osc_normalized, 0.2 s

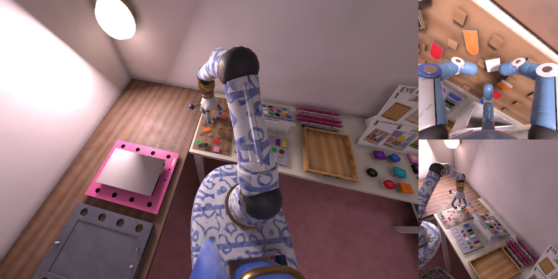R 507 89 38, -25 -9 -96, 93 -31 -21, 37, tips 0 -26 132, 23 13 132, -23 13 132. Base. Camera 6 145 720, 49 -4 -87, -9 -100 0

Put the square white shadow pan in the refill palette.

[0.029, 0.036, 0.000, 0.000, 0.000, 0.000, 0.48, 0.000, 0.000, 0.000, 0.000, 0.000, 0.000, 0.000, 0.000, 0.000, 0.000, 0.000, 0.000]
